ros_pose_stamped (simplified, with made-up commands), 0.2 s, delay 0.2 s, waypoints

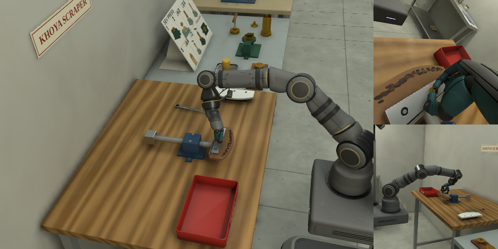R 515 -2 73, 0 0 -100, -40 92 0, 3, tips 15 27 90, 15 48 92, 6 38 52. Base. Camera 272 1031 1023, 25 -73 -63, -96 -28 -6
pose: {position: {x: 0.5149, y: -0.0018, z: 0.0734}, orientation: {x: 0.205, y: -0.979, z: -0.001, w: 0.002}}
gripper: {position: 0.0034}
thumb: {thumb_x: 0.0148, thumb_y: 0.0269, thumb_z: 0.0900}
index: {index_x: 0.0153, index_y: 0.0480, index_z: 0.0917}
middle: {middle_x: 0.0058, middle_y: 0.0377, middle_z: 0.0524}
base: {forward: 0.0000, left: 0.0000, turn_left: 0.000}

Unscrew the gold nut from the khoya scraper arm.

pose: {position: {x: 0.5155, y: -0.0037, z: 0.0761}, orientation: {x: 0.121, y: -0.993, z: -0.001, w: 0.002}}
gripper: {position: 0.0047}
thumb: {thumb_x: 0.0147, thumb_y: 0.0259, thumb_z: 0.0900}
index: {index_x: 0.0154, index_y: 0.0492, index_z: 0.0918}
middle: {middle_x: 0.0058, middle_y: 0.0378, middle_z: 0.0523}
base: {forward: 0.0000, left: -0.0001, turn_left: 0.000}
